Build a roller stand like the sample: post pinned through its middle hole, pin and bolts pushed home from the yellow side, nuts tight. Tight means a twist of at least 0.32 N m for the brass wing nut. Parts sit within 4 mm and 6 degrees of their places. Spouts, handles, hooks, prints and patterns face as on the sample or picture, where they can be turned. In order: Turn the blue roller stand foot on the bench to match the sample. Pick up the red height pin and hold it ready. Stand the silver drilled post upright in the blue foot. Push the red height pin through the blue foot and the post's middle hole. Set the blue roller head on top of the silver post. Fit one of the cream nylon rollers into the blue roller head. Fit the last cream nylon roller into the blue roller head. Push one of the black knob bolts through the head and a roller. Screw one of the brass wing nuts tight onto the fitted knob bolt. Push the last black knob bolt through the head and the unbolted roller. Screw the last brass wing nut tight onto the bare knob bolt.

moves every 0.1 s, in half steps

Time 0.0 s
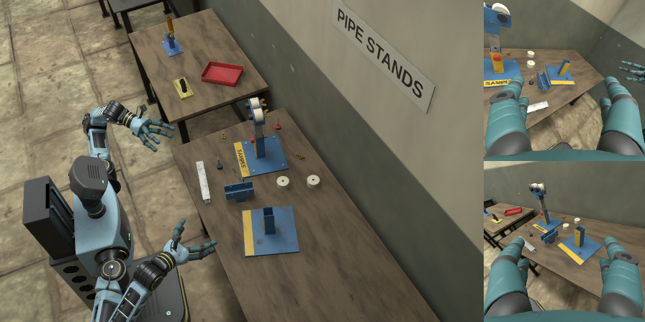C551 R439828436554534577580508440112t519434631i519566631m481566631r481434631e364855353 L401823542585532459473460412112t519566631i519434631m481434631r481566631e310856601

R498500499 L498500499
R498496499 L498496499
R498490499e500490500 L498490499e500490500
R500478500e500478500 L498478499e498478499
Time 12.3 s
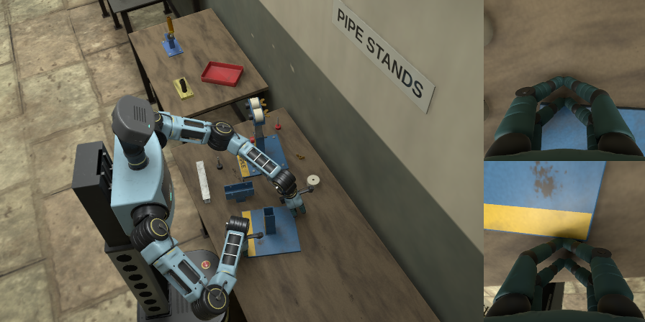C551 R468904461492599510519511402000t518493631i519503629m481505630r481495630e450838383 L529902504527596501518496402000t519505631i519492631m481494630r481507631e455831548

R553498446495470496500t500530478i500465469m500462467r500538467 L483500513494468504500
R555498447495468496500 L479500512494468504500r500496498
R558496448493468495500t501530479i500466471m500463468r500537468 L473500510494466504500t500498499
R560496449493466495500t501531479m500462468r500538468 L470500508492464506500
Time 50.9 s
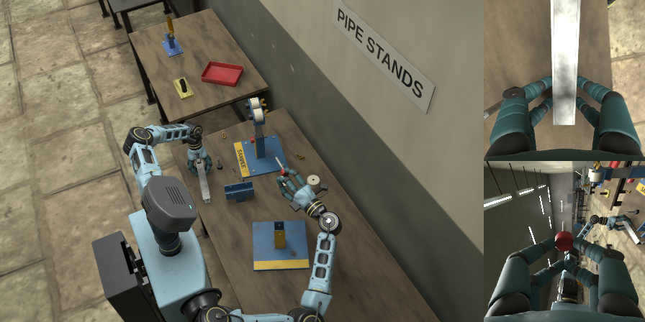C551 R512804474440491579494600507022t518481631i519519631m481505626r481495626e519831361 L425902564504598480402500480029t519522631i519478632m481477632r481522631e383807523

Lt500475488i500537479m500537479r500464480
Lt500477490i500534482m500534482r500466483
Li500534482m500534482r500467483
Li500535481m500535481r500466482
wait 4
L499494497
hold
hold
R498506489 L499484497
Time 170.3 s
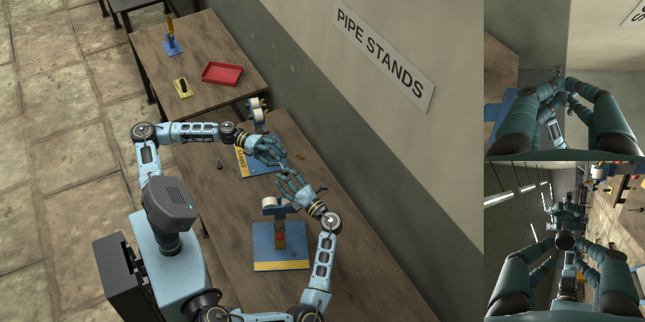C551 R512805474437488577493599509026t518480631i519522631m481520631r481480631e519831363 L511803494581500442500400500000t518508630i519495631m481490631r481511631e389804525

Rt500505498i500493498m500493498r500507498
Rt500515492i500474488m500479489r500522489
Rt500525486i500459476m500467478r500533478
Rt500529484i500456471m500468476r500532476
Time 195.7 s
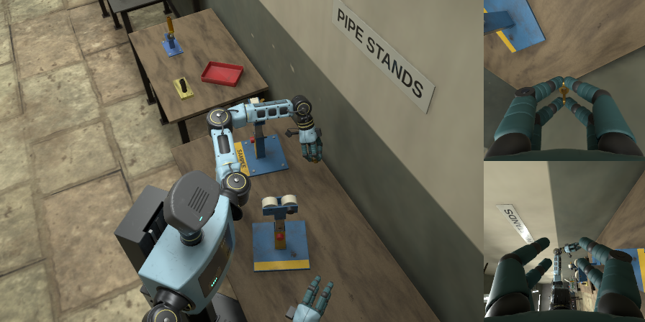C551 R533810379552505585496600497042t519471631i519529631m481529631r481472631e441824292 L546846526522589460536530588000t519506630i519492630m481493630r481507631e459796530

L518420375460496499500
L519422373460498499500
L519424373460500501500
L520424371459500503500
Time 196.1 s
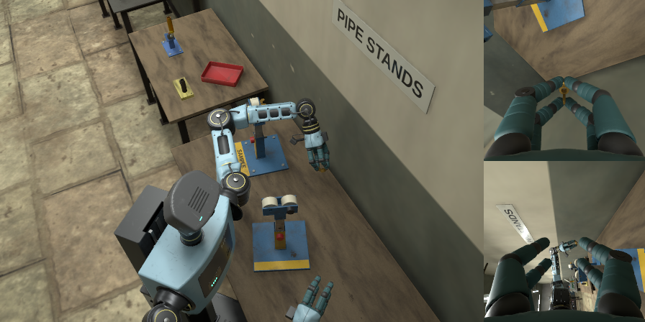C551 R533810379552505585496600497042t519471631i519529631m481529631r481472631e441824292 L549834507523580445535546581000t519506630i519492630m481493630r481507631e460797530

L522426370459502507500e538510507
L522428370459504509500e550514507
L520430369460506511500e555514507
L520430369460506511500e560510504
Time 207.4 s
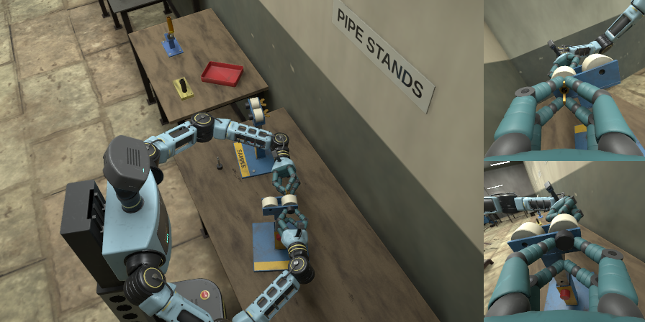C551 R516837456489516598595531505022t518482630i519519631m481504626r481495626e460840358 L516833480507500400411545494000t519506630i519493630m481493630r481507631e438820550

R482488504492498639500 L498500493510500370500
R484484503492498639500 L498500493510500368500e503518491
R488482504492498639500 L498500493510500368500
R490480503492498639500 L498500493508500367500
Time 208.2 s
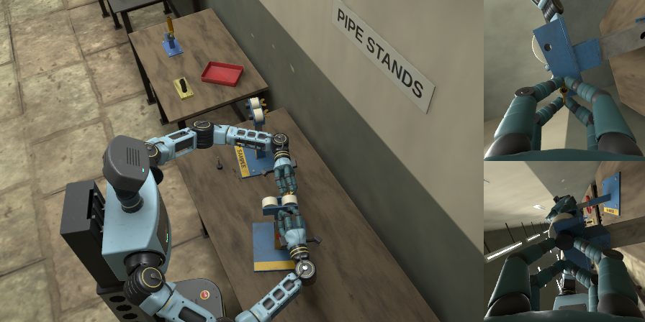C551 R513831456479494598463593498022t518482630i519519631m481504626r481495626e462837358 L516833480507500400543590502000t519506630i519493630m481493630r481507631e437827548

R509484505493498640500t500530485i500456469 L498498493510500368500
R511488506492500639500 L498498493508500367500
R513490505492500639500 L498498493508500367500
R515494505492500639500 L498498493508500367500
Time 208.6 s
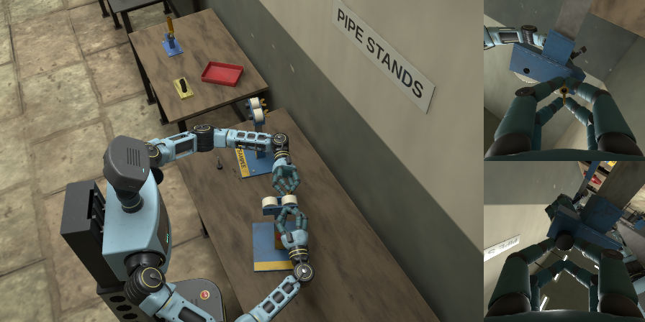C551 R515829456488485598407537495021t518482630i519519631m481504626r481495626e461835355 L516833480506500400594535506000t518506630i519493630m481493630r481507631e436831546

R515498505493500640500 L498496493508500367500
R515502505493500640500 L498496493508500369500
R513506505493500640500 L498498495508500369500e503516486
R511510506493500640500 L498498495508500367500
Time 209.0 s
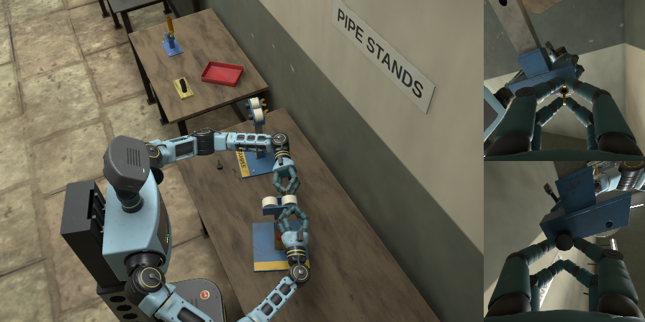C551 R519829457502485599410457495021t518482630i519519631m481504626r481495626e461832351 L516833480506500400591459506000t518506630i519493630m481493630r481507631e436835544

R509512505492500639500e512448483 L496498494508500367500
R507514505492500639500e515440486 L496498494508500367500
R504516506492500639500 L496498492508500367500
R501516504492502639500 L498498493508500369500
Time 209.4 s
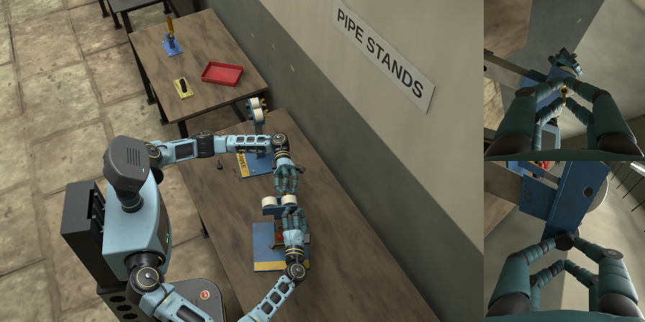C551 R521832457510495599470405498021t518481630i519519631m481504626r481495626e463822347 L516833479506500400536407502000t518506630i519493630m481494630r481507630e436837542

R496516505492502639500 L498498493508498369500
R492516504490500638500 L498498493508498369500
R488516504490500638500 L498498495508498367500
R486514504490500638500 L498498493508500367500
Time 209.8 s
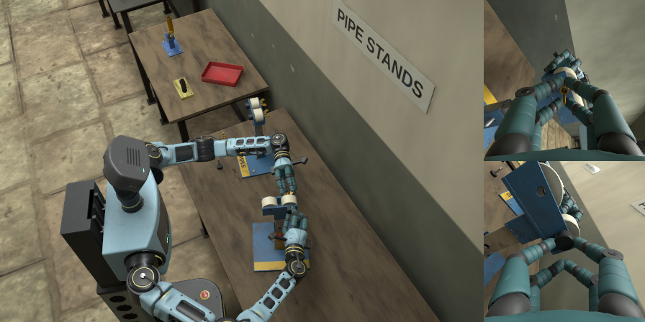C551 R521835457509508599548413503022t518481630i519519631m481504626r481495626e465811347 L516833479506500400461408498000t518506630i519493630m481493630r481507630e436841539

R484512503489500640500 L498498495508500367500
R480508503489500640500 L498498493508500367500
R480504503489500640500 L498500493508498367500
R478502503490500630500i499456468 L496500494508500376500
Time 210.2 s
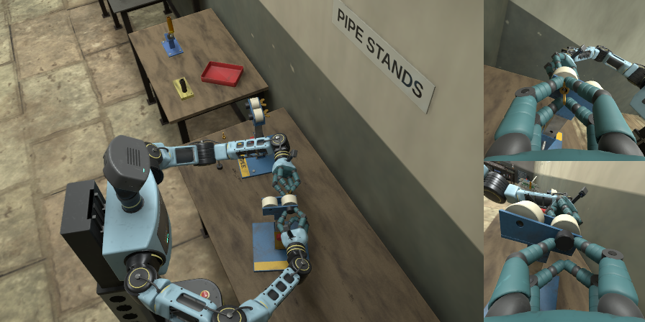C551 R518837457498516599597476506022t518481630i519519631m481504626r481495626e468801351 L516832479506500400408461494000t518506630i519493630m481493630r481507630e436844536

R484500503493500593500 L496500494506500411500
hold
L498498493502500482500
R494498504498498506500
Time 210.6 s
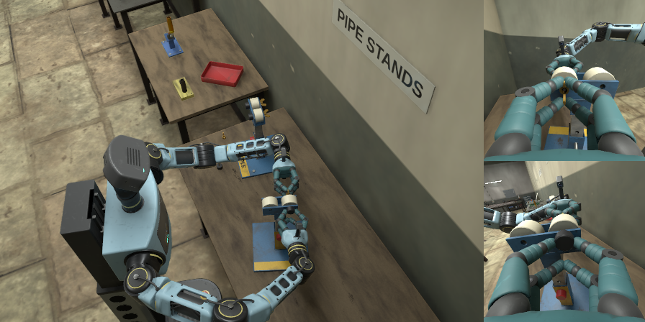C551 R516837456492517598598516505021t518481630i519519631m481504626r481495626e469798354 L516833479506500400400499494000t518506630i519493630m481493630r481507630e436845535

L498498495
R496498505
Rt501529486i499456468
Ri499456468
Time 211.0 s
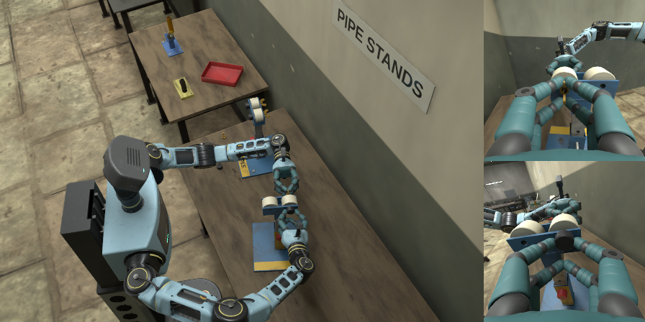C551 R516837456491517598598518506021t518481630i519519631m481504626r481495626e469797354 L516833479506500400400500494000t518506630i519493630m481493630r481507630e436845535

Ri499456468
Ri499456468
Ri499456468
Ri499456468
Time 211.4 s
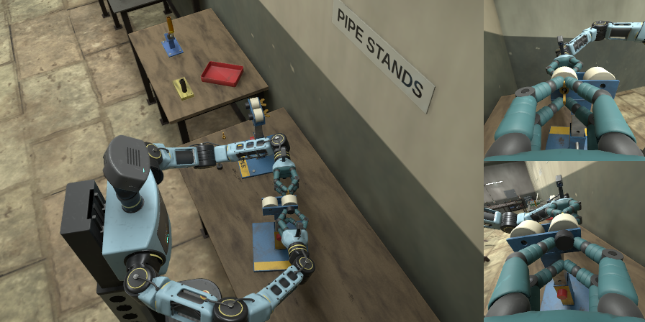C551 R516837456491517598598518506022t519481630i519519631m481504626r481495626e469797354 L516833479506500400400500494000t518506630i519493630m481493630r481507630e436845535

Ri499456468
Ri499456468
Ri499456468
Ri499456468
Ri499456468
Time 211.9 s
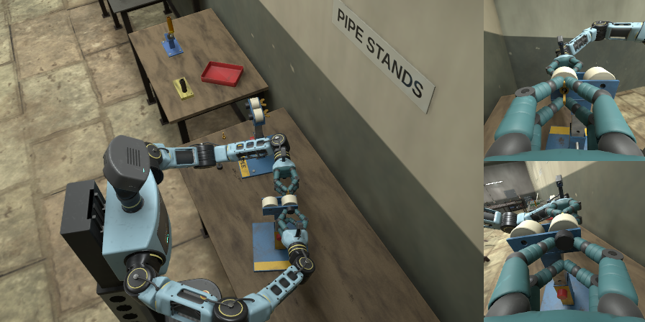C551 R516837456491517598598518506022t519481630i519519631m481504626r481495626e469797354 L516833479506500400400500494000t518506630i519493630m481493630r481507630e436845535

Ri499456468
Ri499456468
Ri499456468
Ri499456468
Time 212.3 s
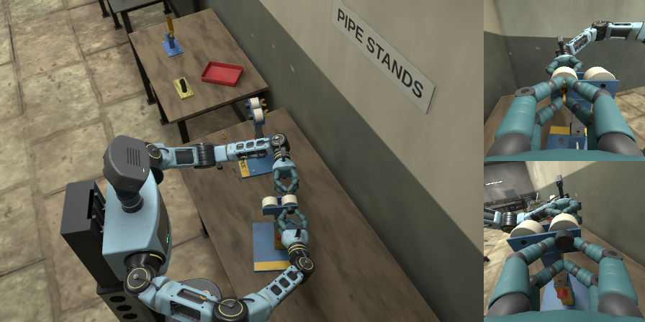C551 R516837456491517598598518506022t519481630i519519631m481504626r481495626e469797354 L516833479506500400400500494000t518506630i519493630m481493630r481507630e436845535

Ri499456468
Ri499456468
Ri499456468
Ri499456468
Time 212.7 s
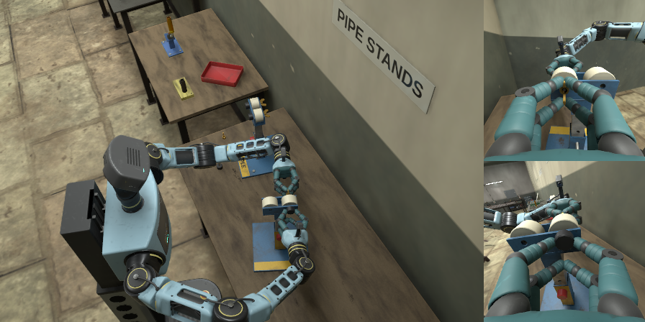C551 R516837456491517598598518506022t519481630i519519631m481504626r481495626e469797354 L516833479506500400400500494000t518506630i519493630m481493630r481507630e436845535

Rt500525489i499460474m500476483r500524483 Lt501477486r500461465
R497496503t500511496i499481492m500489494r500511494
Rt500499500i500501500m500501500r500499500
R497498501t500497500i500503500m500503500r500497500 L497498497
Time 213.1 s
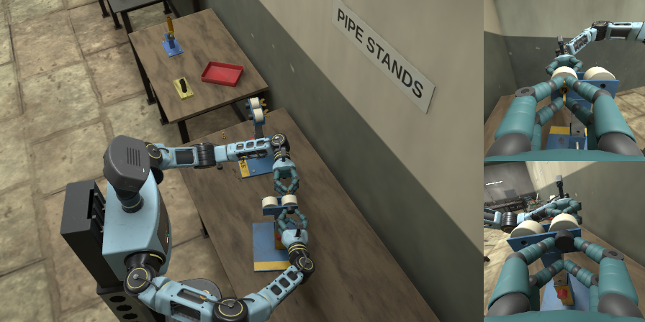C551 R516837456491517598598518506024t519480630i519520631m481505626r481493627e469797354 L516833479506500400400500494000t519506630i519493630m481493630r481507630e436845535

R496498499t500496500i500504500m500504500r500496500
R497498497t500493500i500506500m500513502r500488502 L498498499
R498498495499500496500m500515504r500486504 L497498501499500502500
R503498497502500465500t500498501i500502500m500514504r500487504 L497498501498500531500
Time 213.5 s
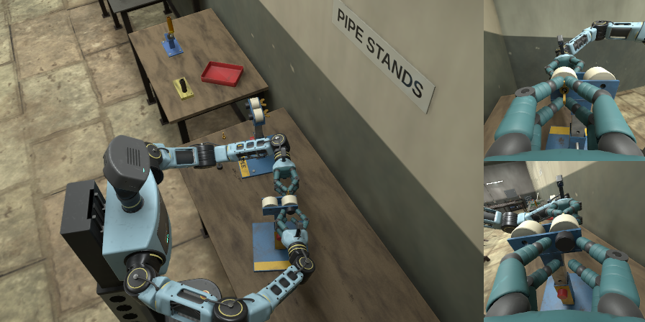C551 R516837456491517598598517506037t519473630i519526631m481516628r481484629e469797354 L516833479506500400400500494000t519506630i519493630m481493630r481507630e436845535

R509498499506500424500m500509503r500491503e493514485 L497498501494500570500
R513498498507500390500m500506501r500495501 L497498501493500599500
R515496499508500374500r500497500 L497498501493500612500
R513492498508500369500 L498498499493498616500
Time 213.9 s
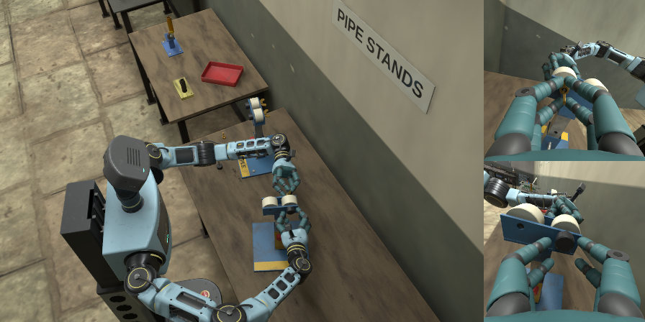C551 R519837456500516599593464506037t519474631i519527631m481525631r481475631e468801350 L516833479506500400412453495000t519506630i519493630m481493630r481507630e436843536

R511488500508500369500 L498498499492498618500
R509486499508500369500 L498498499492500618500
R509484499510500368500 L497498501491500618500
R504482499510500368500 L498498499492500618500
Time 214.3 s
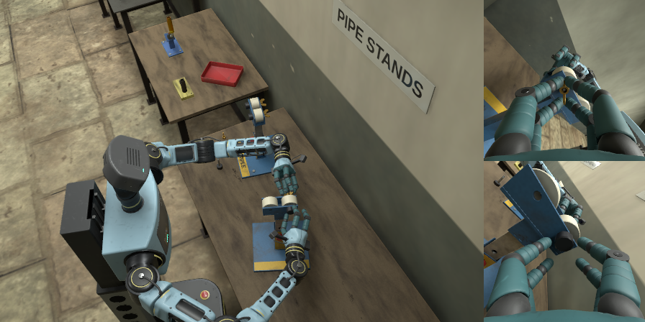C551 R521835456509509599550413504037t519474631i519526631m481526631r481474631e465811347 L516833479506500400455411497000t519506630i519493630m481493630r481507630e436841539

R501482498510502368500 L498498499492500618500
R496480499510502370500 L498498499492500618500
R492482497508500369500 L498498499492498618500
R490484499508500369500 L497498501492498618500
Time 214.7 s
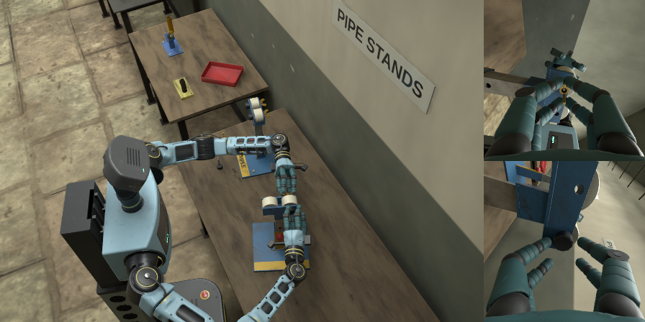C551 R521831456510494599465406498037t519474631i519526631m481526631r481474631e462823347 L516832479506500400532405502000t519506630i519493630m481493630r481507630e436838541

R487486500508500367500 L497500501492500618500
R485488499510500368500e496544524 L498500499492500618500e505476515
R484490498510500370500 L498498499492500618500
R482492498510500370500 L498498499492500618500
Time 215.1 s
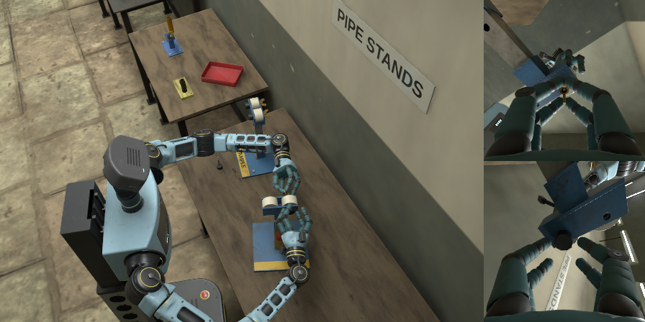C551 R519829456501485599409458495037t519474631i519526631m481526631r481474631e461831350 L516833479506500400586449505000t519506630i519493630m481493630r481507630e436835544

R479494499510500370500 L497498501492500618500
R479500499510500370500 L497498501491500618500
R479504499508500369500 L496500499492500618500
R482506498508500367500 L496498499492500618500
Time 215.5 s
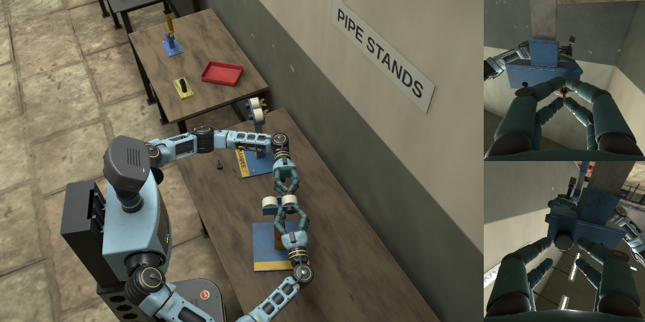C551 R515829456488484598406534494037t519474631i519526631m481526631r481474631e461835355 L516833479506500400598517506000t519506630i519493630m481493630r481507630e436832546

R484508498508500367500 L496498499492500618500
R485510499510500370500 L498498499492500618500
R490514499510500370500e507500515 L498500499491500618500
R492516499508500369500 L498498499491500618500
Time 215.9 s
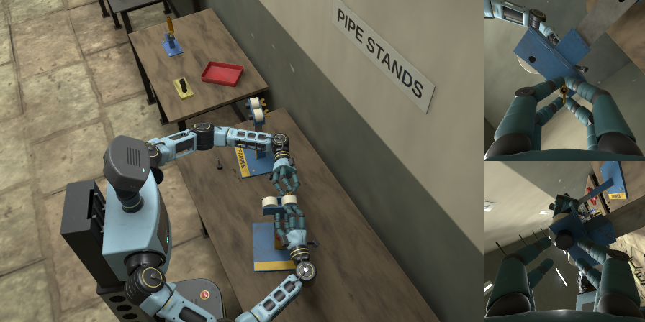C551 R513831456479492597457590498037t519474631i519526631m481526631r481474631e462837358 L516833479506500400564577504000t519506630i519493630m481493630r481507630e437829548

R494516498508500369500 L496498499492500618500
R498516499508500369500 L498498499493500616500
R503516499508500369500 L497498501493500616500
R504514499508500369500 L497498501492500618500
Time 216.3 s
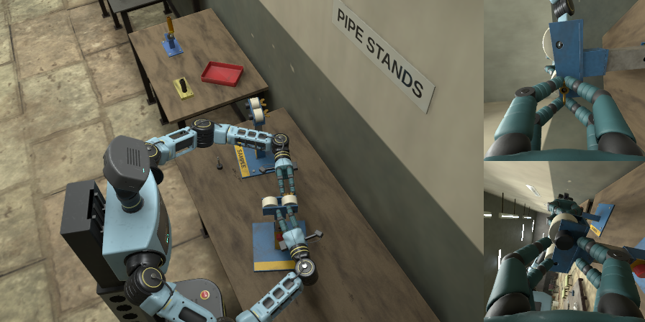C551 R513834456478506597533594502037t519474631i519526631m481526631r481474631e462837358 L516833479506500400500600500000t519506630i519493630m481493630r481507630e437825549

R506514500508500369500 L496498499492500618500
R511510500508500369500 L496498499492500618500
R513508500508500369500 L496498499492500618500
R515504501508498369500 L498498499492498618500
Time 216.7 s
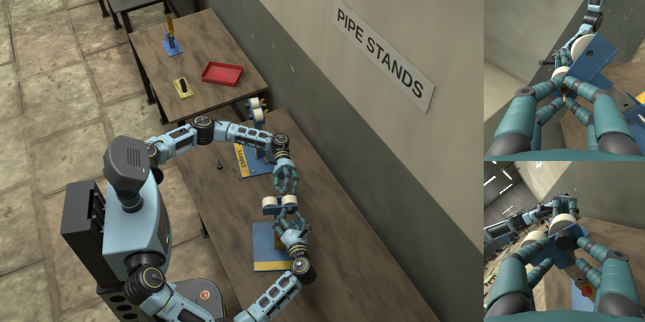C551 R515837456487516598590544505037t519474631i519526631m481526631r481474631e460840358 L516833479506500400435576496000t519506630i519493630m481493630r481507630e438822550

R513502500507498371500 L498498499491498616500
R511500500506500405500 L498498499494500585500
R504498499504500446500 L496498499496500547500
hold
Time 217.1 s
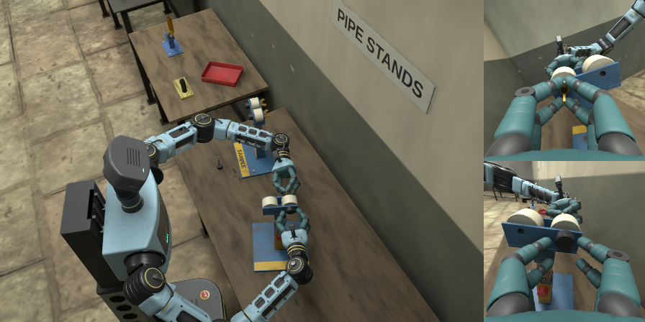C551 R518837456497517598599485506037t519474631i519526631m481526631r481474631e458843358 L516833479506500400405532494000t519506630i519493630m481493630r481507630e438820550

L498498499
hold
hold
Rt500510500i500490500m500491500r500509500 L498498499500500500500
Rt500513500i500488500m500489500r500512500
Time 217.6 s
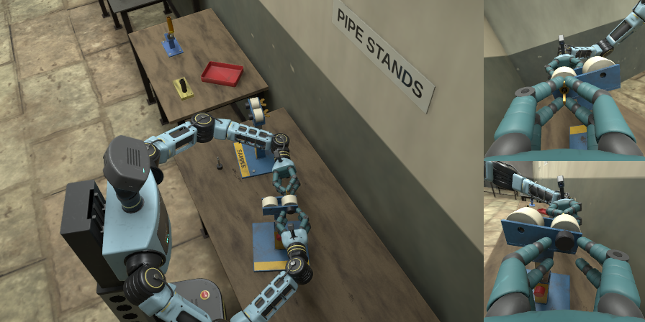C551 R518837456497517598598483506032t519476631i519525631m481524631r481476631e458843358 L516833479506500400405530494000t519506630i519493630m481493630r481507630e438820550

Rt500513500i500487500m500489500r500512500
Rt500504498i500494498m500497499r500503499
Rt500515492i500475488m500482491r500518491
Rt500526485i500460476m500469480r500531480
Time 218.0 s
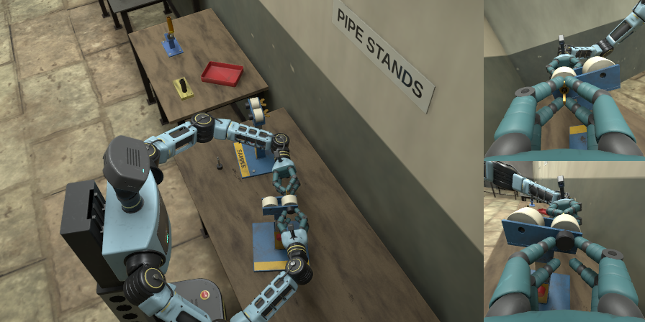C551 R518837456497517599598483506024t519481631i519521632m481513629r481488629e458843358 L516833479506500400405530494000t519506630i519493630m481494630r481507630e438820550

Rt500530483i500456470m500466476r500534476
Rm500474482r500525481
Rt500528485i500458472m500476483r500523483
Rt500522489i500465480m500483490r500517489
Rt500517493i500473487m500491495r500509495
Rt500513495i500478490m500496498r500504498 Lt499477486r500460464
R499500497499500502500 L498498499499500497500
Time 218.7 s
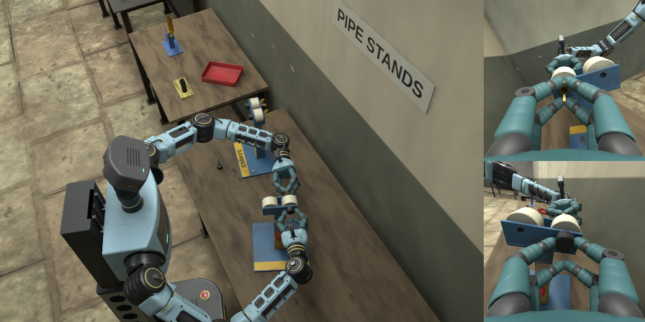C551 R518837456497517598598483506023t519481630i519520631m481506626r481494626e458843358 L516833479506500400405530494000t519506630i519493630m481494630r481507630e438820550

R494500498498500535500e509486499 L498498499500500468500
R488498498494500576500 L496500499504500429500
R484496498493500610500t500515495i500476490m500493497r500507497 L496500499508500399500
R482494498492500624500t500519492i500471486m500488494r500512493 L497500497508500386500e500514494
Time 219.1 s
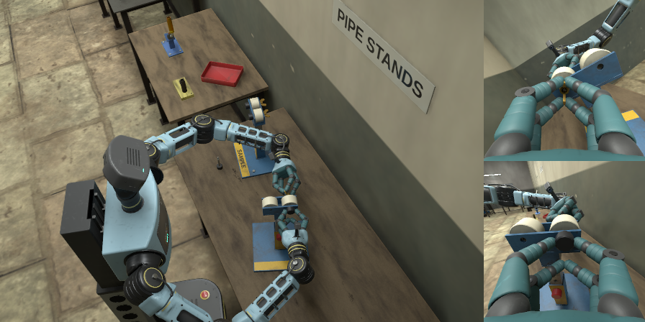C551 R516837456491517598598518506023t519481630i519520631m481506626r481494626e460840358 L516833479506500400419559495000t518506630i519493630m481493630r481507630e438821550

R481490500493500629500t500522491i500467483m500484491r500516491 L499498497508500382500
R483488500492500631500t500524489i500463479m500481488r500519488 L499498497508500382500
R485486499492500631500t500527487i500460475m500478485r500522485 L499498497508500380500
R487484500492500631500t500529485i500457471m500475482r500525481 L499500497508500380500
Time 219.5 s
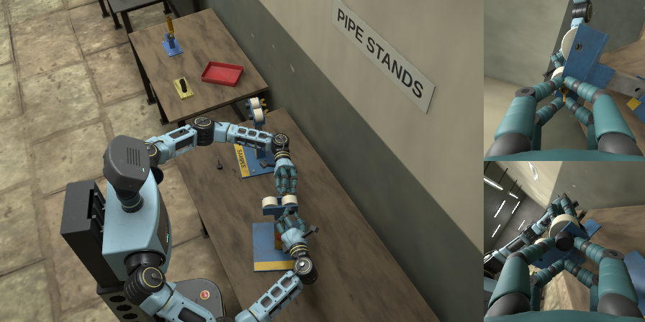C551 R514835456480510598558582503022t519482630i519520631m481505626r481495626e462838358 L516833479506500400476597498000t518506630i519493630m481493630r481507630e437824549

R492482499492500631500 L499500497508500380500
R496482501492498631500 L499498497506500381500
R498482499492498631500 L499498497506498381500
R500482500492498631500 L499498497508498382500
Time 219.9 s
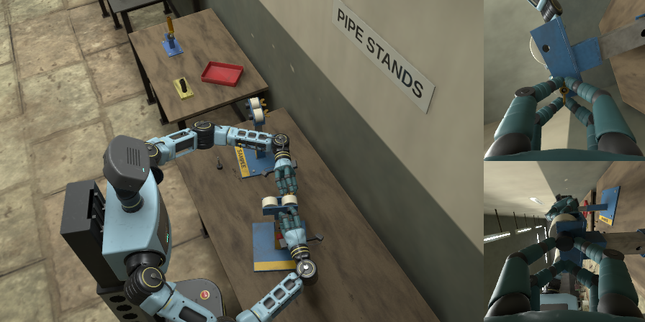C551 R513832456477497597484599499022t519482630i519520631m481505626r481495626e462837359 L516833479506500400545589502000t518506630i519493630m481493630r481507630e437828547

R504484499492500631500e501492490 L497498497508498380500
R506486500492500631500 L497498497508498380500
R510488501492500631500 L499496497508500380500
R512490502492500631500 L499496497508500382500
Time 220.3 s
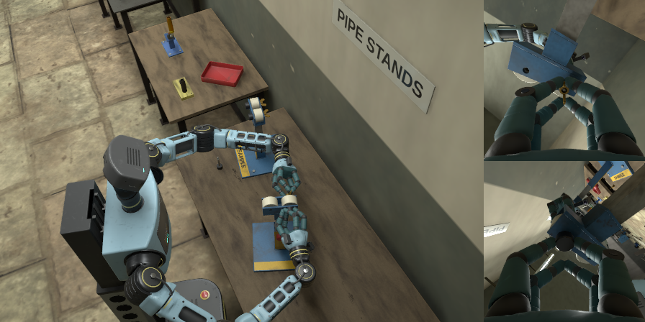C551 R515829456484486598419559496022t519482630i519520631m481505626r481495626e462836356 L516833479506500400592538506000t518506630i519493630m481493630r481507630e437831546

R513494500492500631500 L499498497508500382500
R513496500492500631500 L497498497506500381500
R515500501492500631500 L497498497506500379500
R515502501492498631500 L497498497506500379500e502514488
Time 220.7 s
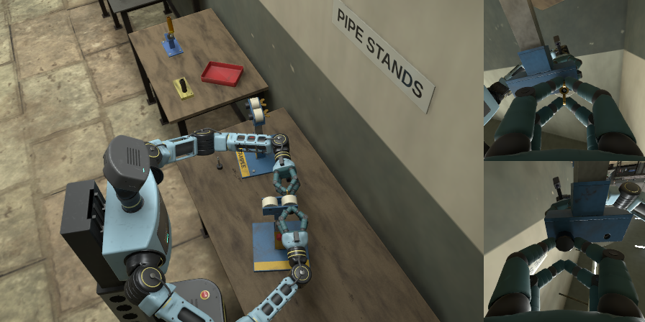C551 R518829456497483598401485495022t519482630i519520631m481505626r481495626e461833352 L516833479506500400595469506000t518506630i519493630m481493630r481507630e436835544

R513504500492498631500 L497498497508498380500
R510508501492500631500 L497498497508498382500
R508510501492500631500e511446481 L497498497508498382500
R506512500492500631500 L497498497508500382500
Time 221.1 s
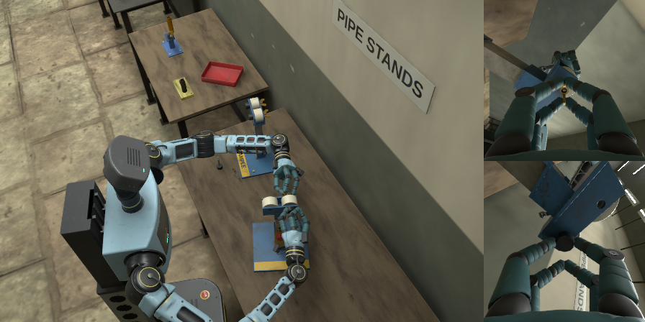C551 R520830457508490599441420496022t519482630i519520631m481505626r481495626e462827348 L516833479507500400552415504000t518506630i519493630m481493630r481507630e436837543

R504514501492500631500 L497498497508500380500
R500516500492500633500 L499498497508500380500
R496516501492500633500 L497498497508500380500
R494514500490500630500 L497498497508500380500
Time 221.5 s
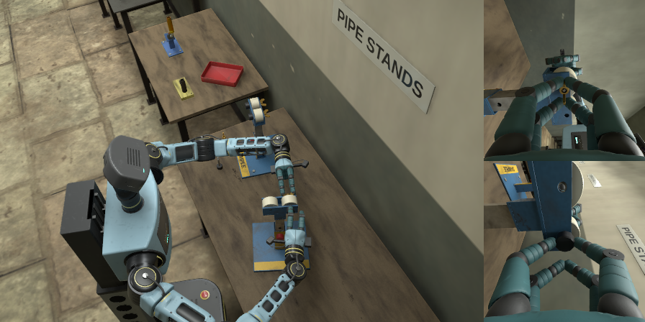C551 R521834457511502599515401500022t519482630i519520631m481505626r481495626e464816346 L516833479506500400484401499000t518506630i519493630m481493630r481507630e436840540

R492514499490500630500 L497498497508500382500
R487512500490500630500 L497498497508500382500
R485510499490500630500 L497498497508500382500
R483508500490500630500 L497500497508500380500
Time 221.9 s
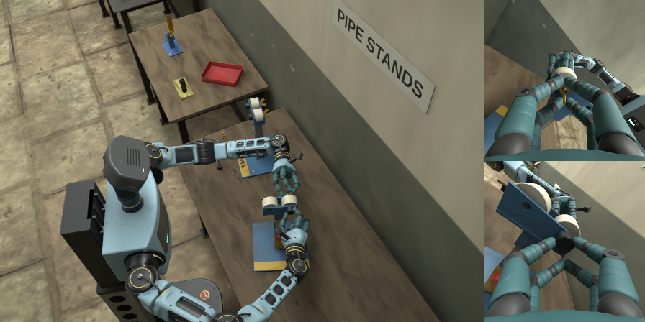C551 R519836456505513599580440504022t519482630i519520631m481505626r481495626e467805348 L516833478506500400424435495000t518506630i519493630m481493630r481507630e436843537

R483504500490500632500 L499498497506500379500
R481502500491500628500 L497498497508500382500
R485500499493500597500 L499498497505500413500
R492498499496500554500 L497498497503500450500
